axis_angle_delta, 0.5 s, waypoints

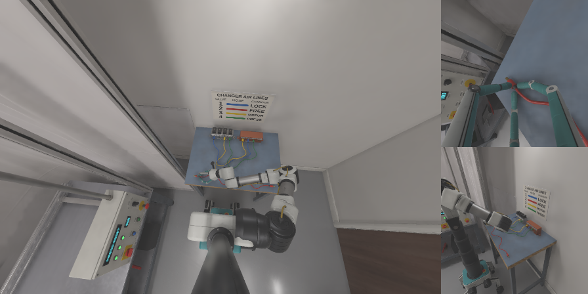R 330 196 16, 3 74 -67, -3 -67 -74, 15, tips 0 -13 199, 12 7 199, -12 7 200. Base. Camera 38 -1 1151, 44 4 -89, 9 -100 0

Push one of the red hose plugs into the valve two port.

position: 0.0 0.0 0.0; rotation: -0.32 -0.73 -0.61 0.1; gripper: 0.8; thumb: 0.0 0.0 0.0; index: -0.4 -0.3 0.0; middle: 0.5 -0.2 0.0
